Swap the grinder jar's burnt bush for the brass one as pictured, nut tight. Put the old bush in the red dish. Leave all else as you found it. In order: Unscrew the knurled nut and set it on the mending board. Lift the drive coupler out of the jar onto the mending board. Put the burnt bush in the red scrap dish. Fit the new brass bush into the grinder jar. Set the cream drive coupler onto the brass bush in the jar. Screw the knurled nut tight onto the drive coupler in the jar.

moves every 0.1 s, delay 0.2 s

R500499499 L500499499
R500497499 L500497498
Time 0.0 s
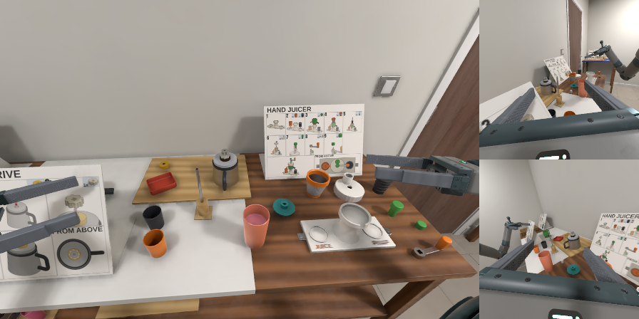C536 R579577349408515537539536585128e632631270 L414582326582509557558493419128e386641241

R499492498e500493501 L500492498e500493500
R499484498e500485500 L499485498e500485500
R499476498e500477500 L499477499e500477500
R500469498e501471502 L499470499e499472502
R500466499e502469503 L500467499e498470503
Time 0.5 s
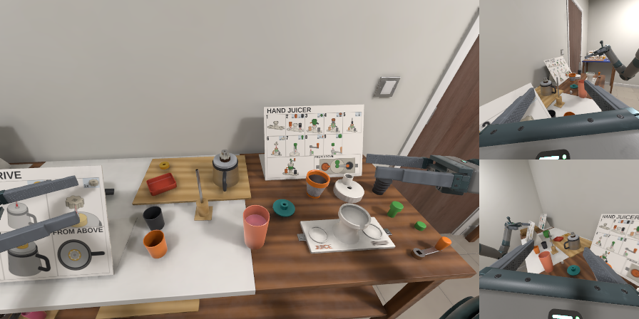C536 R579576349408515536539536585128e632630270 L414581325582509557558493419128e385641241

R500466499e502469503 L500466499e498469503
R499469499e501470501 L500469498e499471501
R499470498e500472500 L499470498e500471500
R499470498e500471500 L499470498e500471500
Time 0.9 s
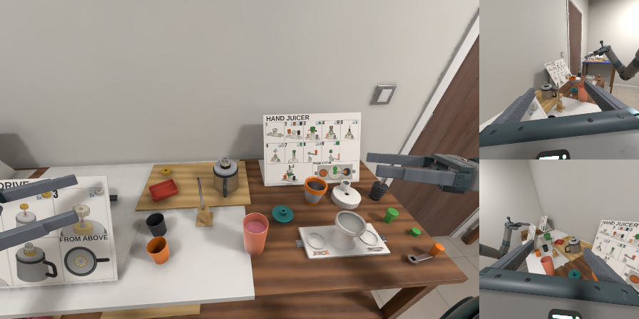C536 R579575349408515536539536585128e633630270 L414580326582509557558493419128e385641242

R500471498e500472500 L499471498e500471500
R500471499e500472501 L500471499e500472501
R500472499e500473501 L500472499e501473501
R499472499e500473501 L500472499e501473501
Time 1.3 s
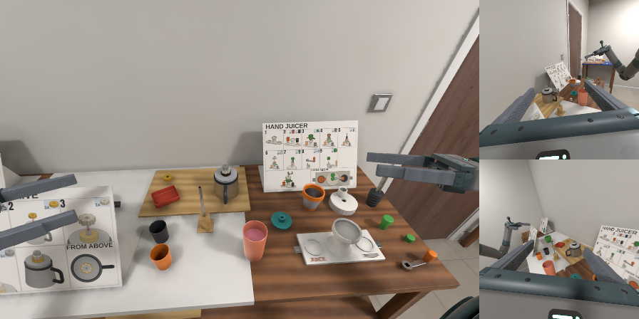C536 R579575349408515536539536585128e633630270 L414580326582509557558493419128e385640242

R499472498e500473500 L500473498e501473500
R499475498e498474499 L499476498e502474498
R500481498e497479498 L499482498e504479497
Le503487498
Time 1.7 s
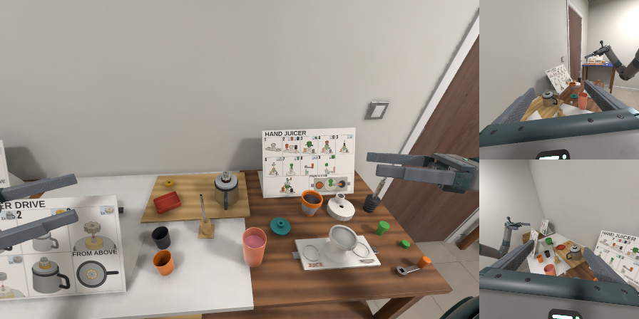C536 R579575349408515536539536585128e633629270 L414580326582509557558493419128e385640242

L500495499
hold
R499498499
hold
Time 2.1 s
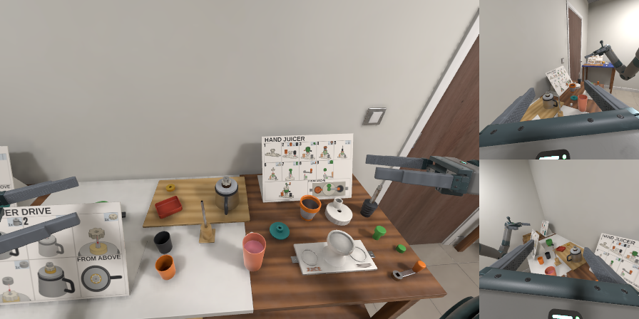C536 R579577349408515537539536585128e632631270 L414582326582509557558493419128e386641241

hold
hold
L499499498 B502504500
B508515500
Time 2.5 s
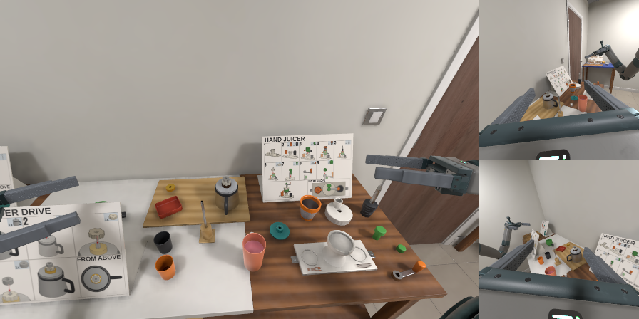C536 R579577349408515536539536585128e632631269 L414582326582509557558493419128e386641241

B516529500
B523540500
B526546500
B526547501
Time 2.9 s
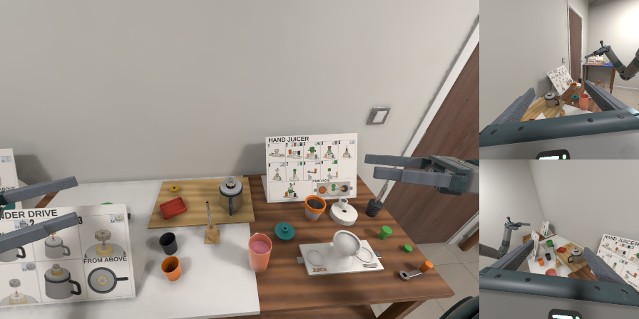C536 R578577349408514536539536585128e629631270 L413581326581510557558494419128e382641241

B523542501
B518531500
B510517499
hold
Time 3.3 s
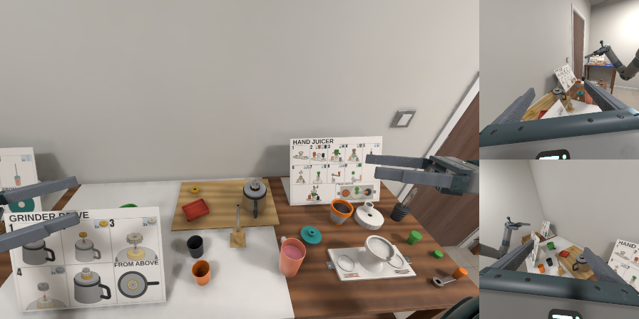C536 R579576349408515536540536585128e636630269 L415582325582509557558493419128e390641240

hold
hold
hold
hold
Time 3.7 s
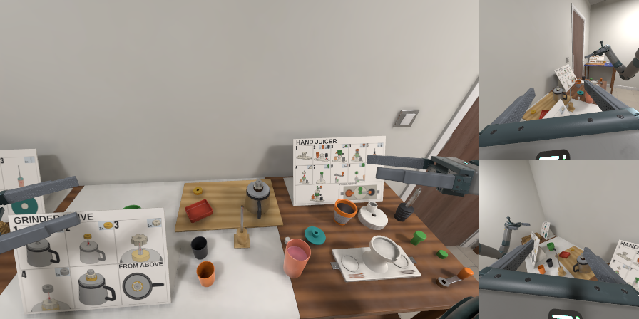C536 R579576349408515537539536585128e632631269 L415581325582509557558493419128e386641241

hold
hold
hold
hold
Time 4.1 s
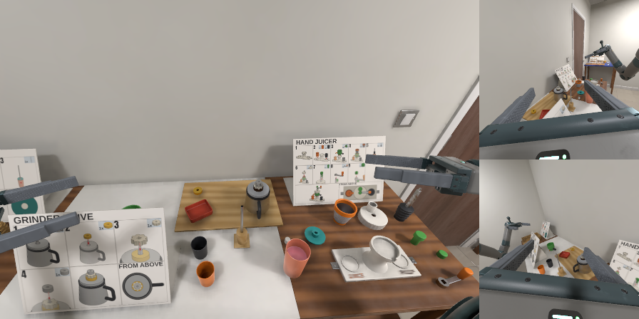C536 R579577349408515536539536585128e632631270 L414582326582509557558493419128e386641241

hold
hold
hold
R490504506501503497496
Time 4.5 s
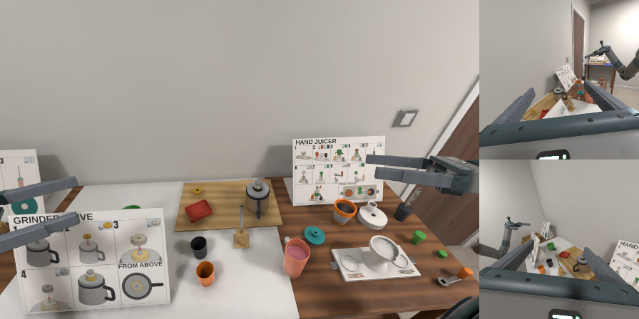C536 R579577349408515536539536585128e632631270 L414582326582509557558493419128e385641241

R481510514502506494489
R467518525503511490500
R457524534504515487492
R450528540505517485500
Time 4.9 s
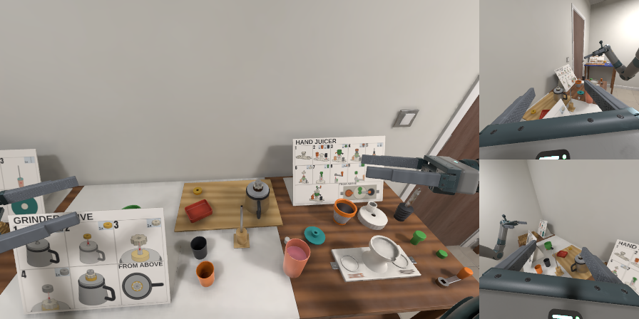C536 R575579352410518540544533583117e631631270 L414582326582509557558493419128e385641241

R448529542506518484493
R449529542504518483500e495496529
R451529541501518483493e495491542
R454528540496516483500e495483557
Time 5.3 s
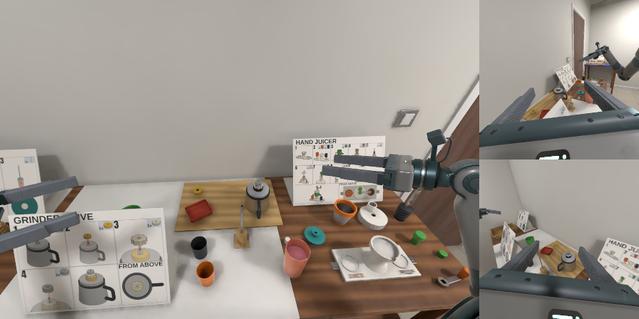C536 R560588365423530556563521575102e630631273 L414582326582509557558493419128e386641241

R458528538492515483494e492476569
R464527536488514483500e487471576
R469526533485513484495e479470578
R474524530483512485500e471472576
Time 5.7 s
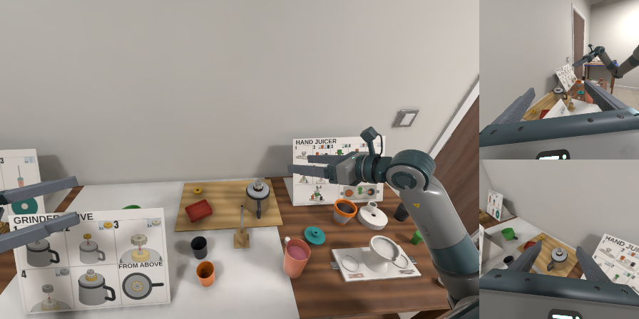C536 R544598378441546566578510562089e628627289 L414582326582509557558493419128e386641241

R477522527482510486496e463476571
R480520524481509487500
R481519522479508488497e459474560
R482518519479508489500e465466555
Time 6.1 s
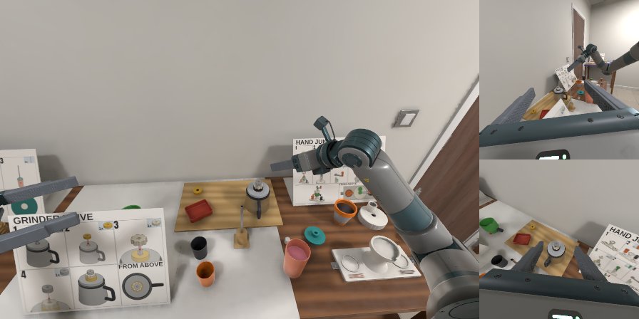C536 R535607388459567562586507550080e620619312 L414582325582509557558493419128e386641241

R483517518478508489496e471459550
R485516517478508490500e473457545
R485515517478507490496e472458541
R485515516478507490500e469459538
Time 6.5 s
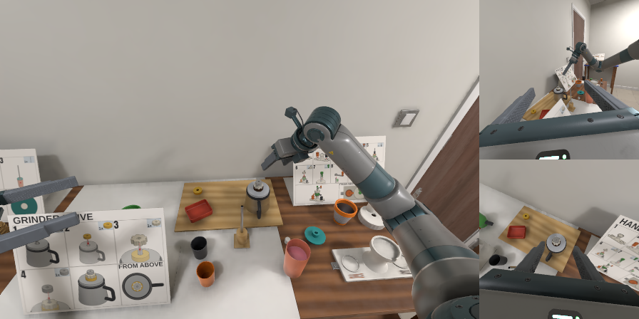C536 R530613394472583549591506541073e608609331 L415582325582509557558493419128e386641241

R485515516478507490496e466460536
R485515516479507490500e463461533
R485517516479507491497e460463530
R486522515480507491500e460467525
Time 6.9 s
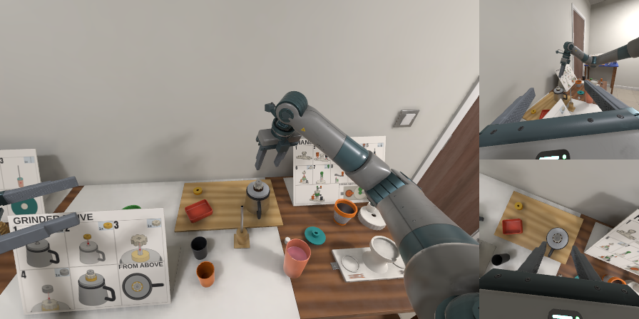C536 R525619400486595528594505532065e599595343 L415582325582509557558493419128e386641240

R488527513482506492500e462471521
R492532508488504495500e477479513
R496533504e490486507
R500527501499501499500e499494502
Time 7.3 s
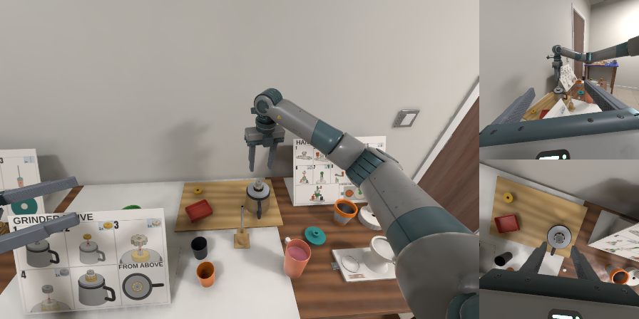C536 R520627406499600503597501524062e586584352 L415582325582509557558493419128e386641240

R502518499
R501508499
hold
hold
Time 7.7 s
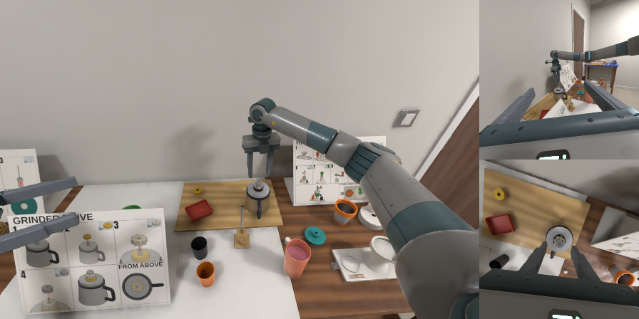C536 R519636407501600500597499522062e584581353 L415582325582509557558493419128e386641240

hold
R500499499
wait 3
R501498498
hold
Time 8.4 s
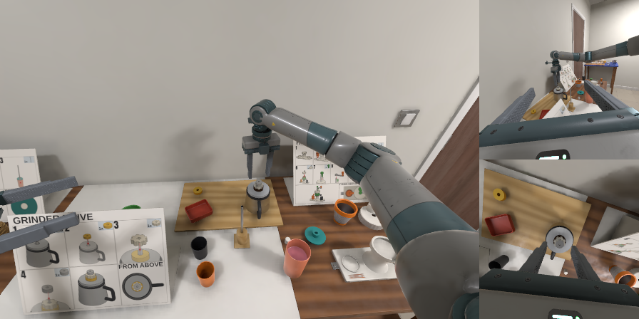C536 R519636407500600500597500522062e585581353 L415582325582509557558493419128e386641240

hold
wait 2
Re499489503
Re502479504
Re503472505
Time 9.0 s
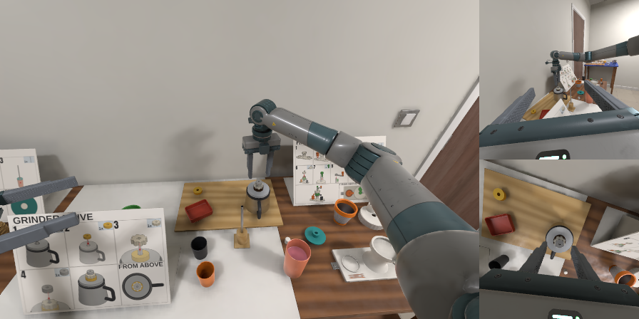C536 R519636406500600500597500522062e585581353 L415582325582509557558493419128e386641240

Re504470504
Re502470504
Re500469504
Re498469504
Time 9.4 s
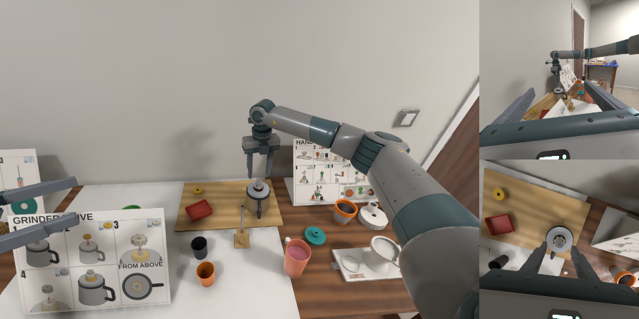C536 R519636406501600500597499522062e587573354 L415582325582509557558493419128e386641240

Re498467503
Re496469503
Re494469503 Le501500501
Re492470502 Le501500501
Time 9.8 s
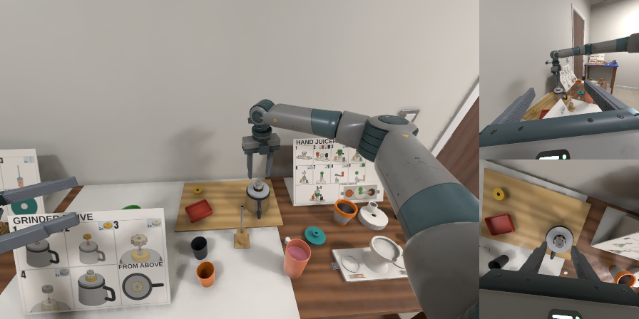C536 R519636406501600500597499522062e587563355 L415582325582509557558493419128e386641240

Re491470502
Re489470502
Re488469501
Re486470501
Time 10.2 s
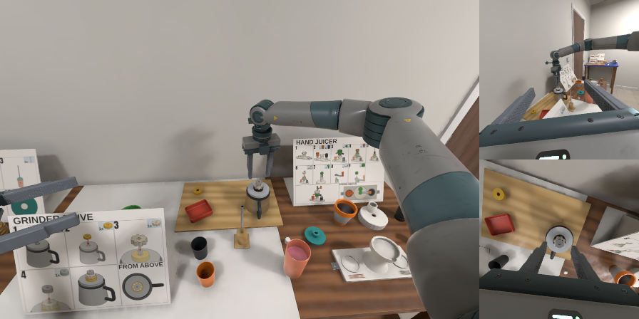C536 R519636406500600500597499522062e586553356 L415582325582509557558493419128e386641240

Re484471501
Re486479501
hold
hold
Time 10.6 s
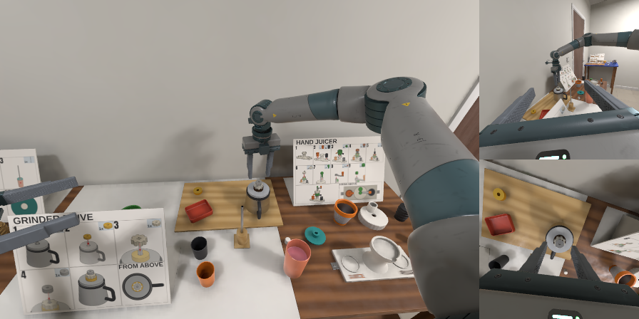C536 R519636406500600500597500522062e583542356 L415582325582509557558493419128e386641240

hold
hold
R501507498500500500487
R501515498500500500480
R502522499
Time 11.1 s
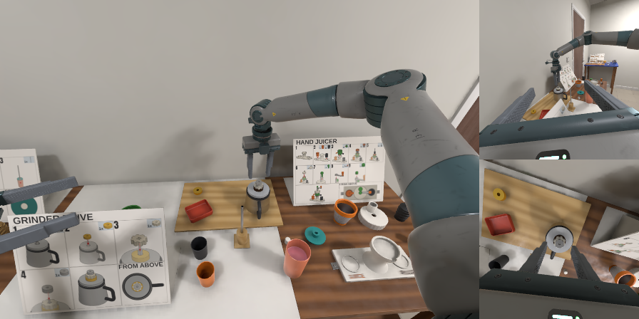C536 R519636407500600500597500522062e582539355 L415582325582509557558493419128e386641240

R501523500500500500496
R501521499
R500517498
R501510498
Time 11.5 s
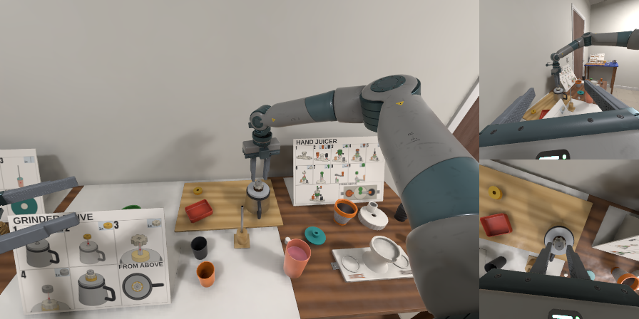C536 R520642407500600500597500522038e581542356 L415582325582509557558493419128e386641240

hold
hold
R500499499500500500462
hold
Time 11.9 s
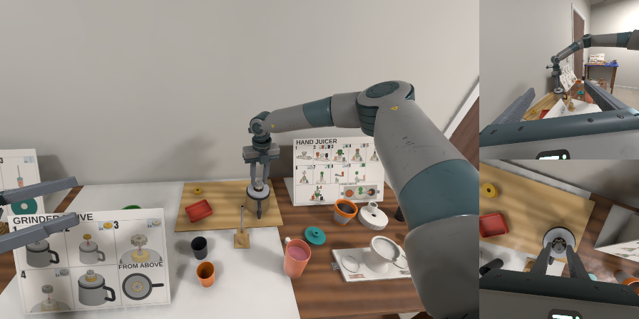C536 R520647406501600500597500522038e580545357 L415582325582509557558493419128e386641240

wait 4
R500501499
R500503499500499500500
R500503499500494500500
R500503499500486500500
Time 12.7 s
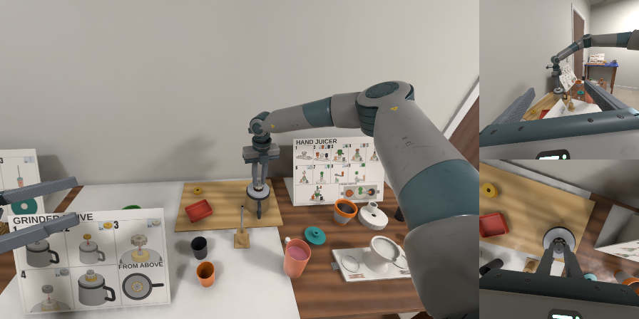C536 R520647406500600500597500522025e580545357 L415582325582509557558493419128e386641240

R500503499500476500500e497504501
R500503499500467500500
R500503499500455500500
R500502499500445500500
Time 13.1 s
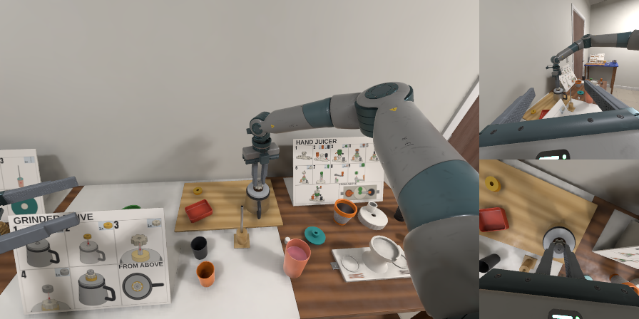C536 R519647407500600500594500534025e580546357 L415582325582509557558493419128e386641241

R500502499500437500500
R500501499500434500500e501507500
R500501499500433500500
R500500499500433500500
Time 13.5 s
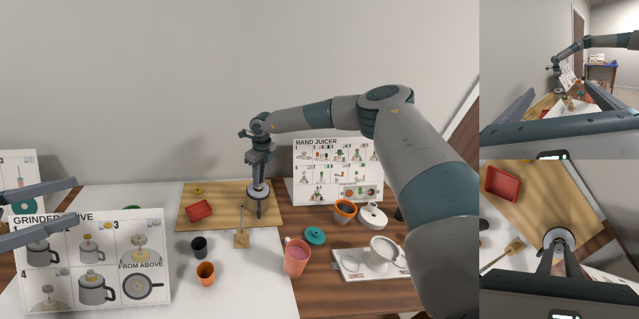C536 R519647407501600500569500572025e581547357 L415582325582509557558493419128e386641241

R500500499500433500500
R500500499499433500500e498507501
R500500498499433500500
R500500498499433500500
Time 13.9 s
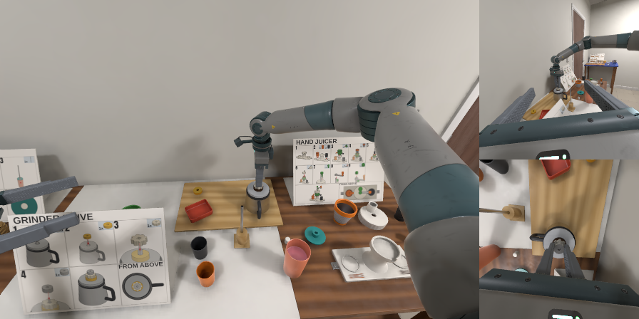C536 R520647407500600500492500600025e582549357 L415582325582509557558493419128e386641241

R500500498499434500500
R500500498499434500500e497506501
R500500498500434500500
R500500498500434500500
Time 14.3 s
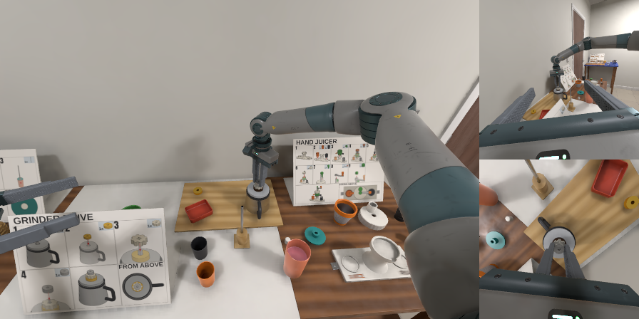C536 R520647407500600500426500568025e583551357 L415582325582509557558493419128e386641240

R500500498500433500500
R500500498500433500500
R500500498500433500500e497505501
R500500498500437500500
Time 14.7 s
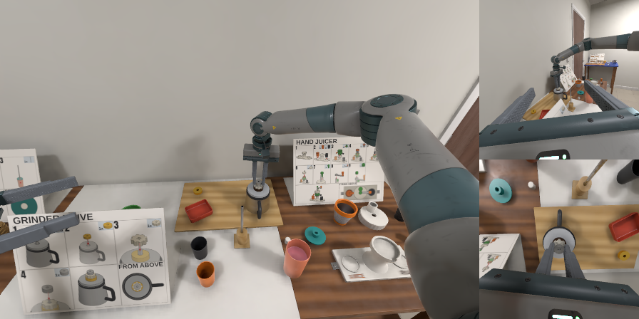C536 R520647407500600500400500509025e584552356 L415582325582509557558493419128e386641240

R500500498500455500500
R500500498500475500500
hold
hold
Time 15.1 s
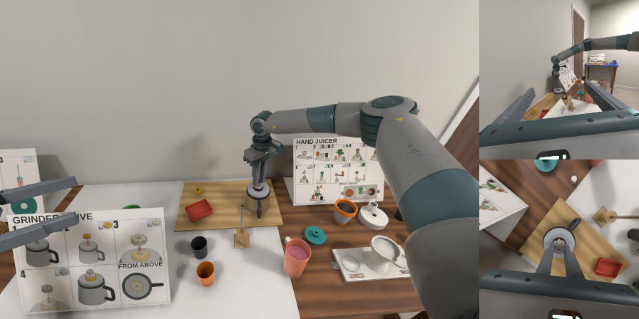C536 R520646407500600500420500440025e584552356 L415581325582509557558493419128e386641241

hold
hold
R501500498500500500510
hold
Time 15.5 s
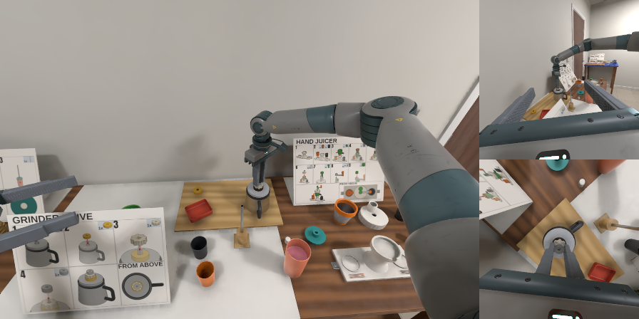C536 R519646407500600500429500430025e584552356 L415581325582509557558493419128e386641241

hold
hold
R500499499500512500500
R500499499500533500500
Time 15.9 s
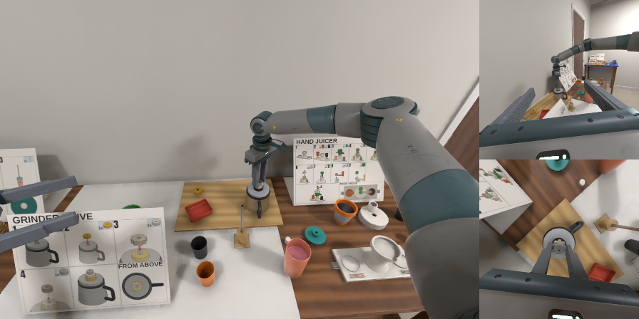C536 R520646406500600500429500429035e584553356 L415581325582509557558493419128e386641241

R500499499500553500500
R500499499500564500500e493495502
R500499499500568500500
R500498499500569500500
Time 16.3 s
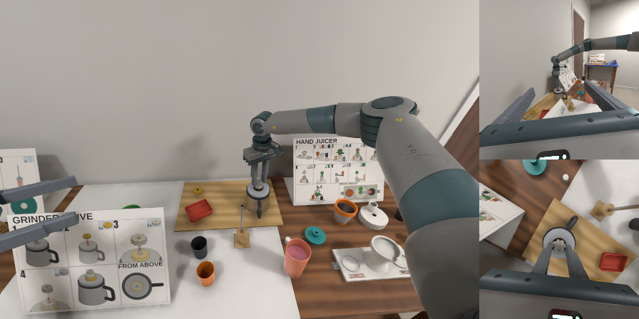C536 R520646406500600500412500452035e584553356 L415581325582509557558493419128e386641241

R500499499500570500500
R500499499500570500500
R501499499500570500500
R501499498500570500500e494497502
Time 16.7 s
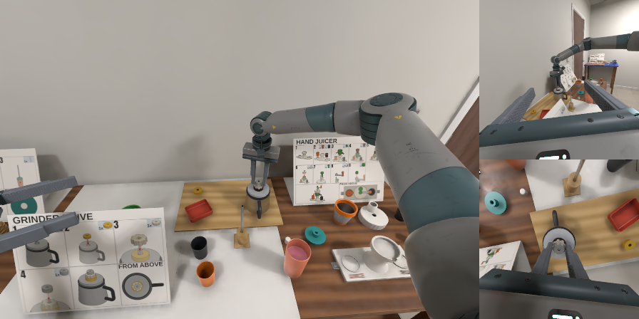C536 R520647407500600500407500536035e583551356 L415581325582509557558493419128e386641240

R501499498500570500500
R500499498500569500500
R500499499500569500500e494495501
R500499499500570500500
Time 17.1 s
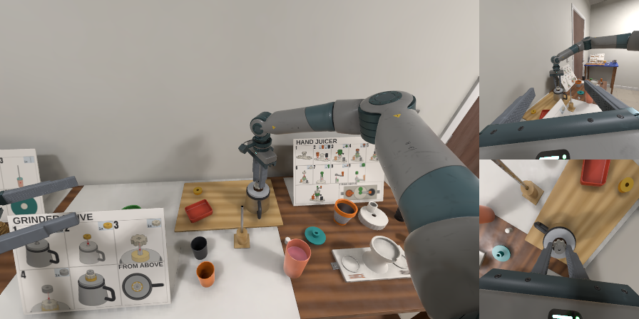C536 R520647406500600500460500592035e583550356 L415582325582509557558493419128e386641240

R500498499500570500500
R501499499500570500500
R501499499501570500500e494494501
R501499499501570500500
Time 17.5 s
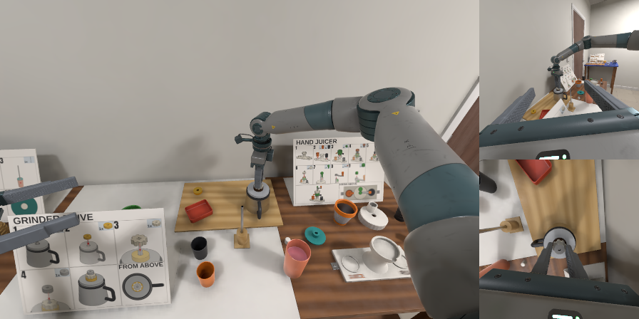C536 R520647406500600500536500593035e582548357 L415582325582509557558493419128e386641240

R500498499500570500500
R500499498500570500500
R500499499500570500500e491495502
R500499499500570500500
